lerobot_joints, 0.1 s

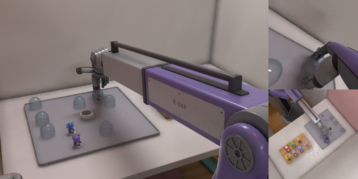R joints 33 82 274 -13 -46 23, 766 -476 32, 0 0 -100, 66 -75 0, 58, tips 15 11 122, 23 83 123, 6 84 123, -9 31 78, -18 32 70. Torso joints 641. Base. Camera 60 447 605, 44 -78 -43, -87 -49 0
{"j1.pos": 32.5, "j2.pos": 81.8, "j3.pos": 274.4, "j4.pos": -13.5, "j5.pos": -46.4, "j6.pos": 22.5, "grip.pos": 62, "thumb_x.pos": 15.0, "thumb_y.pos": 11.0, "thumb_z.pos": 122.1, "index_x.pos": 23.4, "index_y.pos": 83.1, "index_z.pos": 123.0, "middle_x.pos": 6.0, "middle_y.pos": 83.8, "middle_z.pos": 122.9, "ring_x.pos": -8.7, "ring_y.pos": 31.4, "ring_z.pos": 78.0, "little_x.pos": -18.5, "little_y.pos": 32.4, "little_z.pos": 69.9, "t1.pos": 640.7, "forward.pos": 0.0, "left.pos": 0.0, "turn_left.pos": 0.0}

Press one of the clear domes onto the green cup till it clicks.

{"j1.pos": 32.6, "j2.pos": 81.7, "j3.pos": 275.0, "j4.pos": -13.4, "j5.pos": -46.5, "j6.pos": 22.4, "grip.pos": 47, "thumb_x.pos": 15.0, "thumb_y.pos": 15.9, "thumb_z.pos": 122.1, "index_x.pos": 23.4, "index_y.pos": 73.1, "index_z.pos": 123.0, "middle_x.pos": 6.0, "middle_y.pos": 72.8, "middle_z.pos": 122.9, "ring_x.pos": -8.8, "ring_y.pos": 31.3, "ring_z.pos": 77.3, "little_x.pos": -18.0, "little_y.pos": 32.5, "little_z.pos": 69.6, "t1.pos": 640.7, "forward.pos": 0.1, "left.pos": 0.0, "turn_left.pos": 0.0}
